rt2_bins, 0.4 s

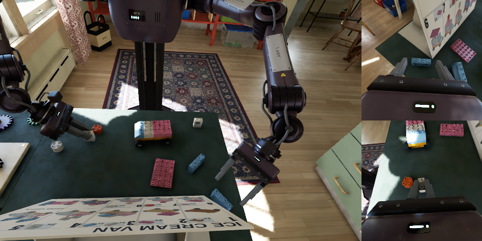R 522 -176 41, -5 70 -71, 100 7 0, 15. L 733 260 76, 42 -57 -71, -81 -59 1, 76. Base. Camera 942 61 553, -69 12 -72, 6 99 10

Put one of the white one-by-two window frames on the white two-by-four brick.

0 118 174 162 128 128 130 255 128 128 128 128 128 128 78 128 128 128
